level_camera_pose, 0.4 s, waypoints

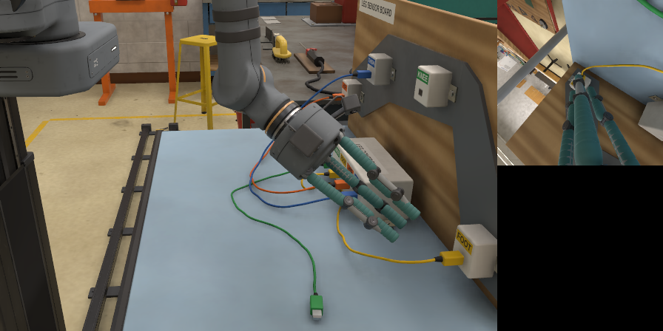R 206 352 606, 73 54 -43, -46 84 27, 32. Base. Camera 460, 0 40 91, 100 0 0
R552588401573554457454584527032 B500500500

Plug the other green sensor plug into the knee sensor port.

R539593403546553429470585544032
